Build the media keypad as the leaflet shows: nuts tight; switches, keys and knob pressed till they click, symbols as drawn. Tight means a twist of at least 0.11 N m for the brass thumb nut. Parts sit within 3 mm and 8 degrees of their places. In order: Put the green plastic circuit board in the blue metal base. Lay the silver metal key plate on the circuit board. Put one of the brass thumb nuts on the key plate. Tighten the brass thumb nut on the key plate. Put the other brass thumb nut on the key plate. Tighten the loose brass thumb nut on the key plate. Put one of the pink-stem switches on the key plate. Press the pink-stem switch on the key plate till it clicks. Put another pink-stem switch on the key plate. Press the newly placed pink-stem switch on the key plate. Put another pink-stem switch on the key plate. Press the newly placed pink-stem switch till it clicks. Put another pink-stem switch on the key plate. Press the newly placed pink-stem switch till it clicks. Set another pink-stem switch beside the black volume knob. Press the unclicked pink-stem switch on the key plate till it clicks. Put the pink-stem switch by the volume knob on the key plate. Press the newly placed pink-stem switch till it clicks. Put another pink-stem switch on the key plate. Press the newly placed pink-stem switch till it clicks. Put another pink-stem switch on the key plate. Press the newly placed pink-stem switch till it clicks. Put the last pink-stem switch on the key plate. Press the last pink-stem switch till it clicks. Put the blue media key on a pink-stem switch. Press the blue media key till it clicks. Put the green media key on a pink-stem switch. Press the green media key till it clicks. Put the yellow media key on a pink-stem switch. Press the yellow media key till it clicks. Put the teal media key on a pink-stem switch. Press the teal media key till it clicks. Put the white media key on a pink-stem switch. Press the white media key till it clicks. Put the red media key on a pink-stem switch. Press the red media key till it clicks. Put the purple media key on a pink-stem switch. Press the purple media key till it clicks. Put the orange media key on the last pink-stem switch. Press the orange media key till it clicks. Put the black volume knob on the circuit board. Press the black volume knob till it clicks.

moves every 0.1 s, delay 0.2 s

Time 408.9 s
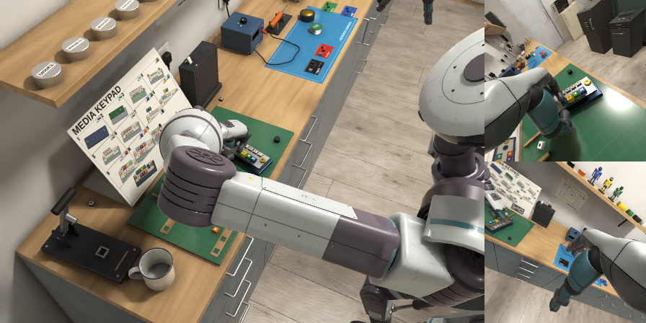C551 R625674537500600500414500552119t521486652i530630654m506630655e748654483 L500762475504600505436506423010t524464633i526421632m508446592e484651359

Li499497506
Li498496507
Li498496508
Li498495508
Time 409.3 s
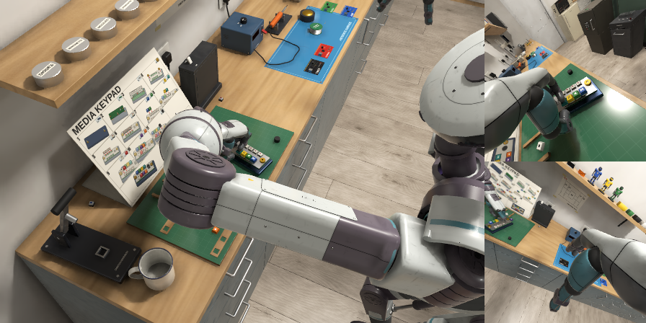C551 R625674536500600500414500552119t521486652i530630654m506630655e748654483 L500762475505600506437507423010t524464633i527422631m508446592e483652359

L498515498i498494508
Li498493508
Le502499507
Li498492508e506490515
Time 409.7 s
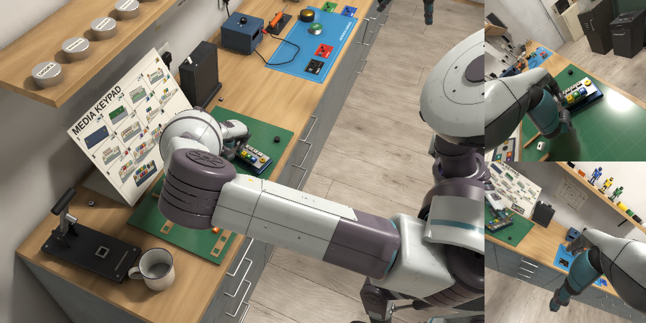C551 R625674536500600500414500552119t521486652i530630654m506630655e748654484 L500762475505600506437507423009t524464633i527422633m508446592e483652359

Li498492509e508486518
Li497491509e509485519
Le509487519
Li497490508e510487520
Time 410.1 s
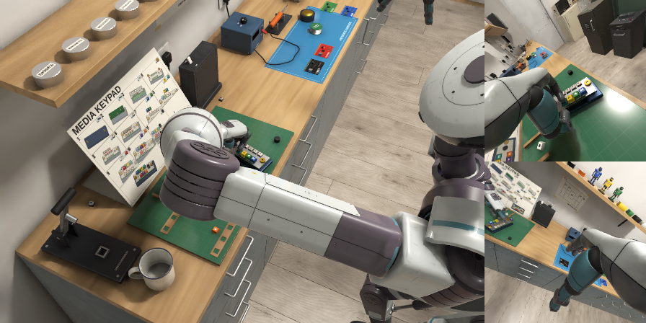C551 R625674536500600500414500552119t521486652i530630654m506630655e748655484 L500762475505600506437508423010t524464633i526422634m508446592e485648361

L498515498t500499500i497490509e510487519
L498510499
L499503499
L499495500i498490507
